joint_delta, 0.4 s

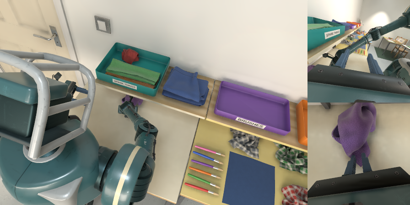R joints 52 -4 -89 36 40 -39 45, 581 19 34, 46 13 -88, 29 -96 0, 18. L joints 25 67 -49 109 159 -48 -104, 383 145 347, 10 -99 -8, -99 -10 -1, 54. Torso joints 499. Base. Camera -127 -306 1167, 59 14 -80, 33 -94 7

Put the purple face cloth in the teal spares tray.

R500476507449519518467525
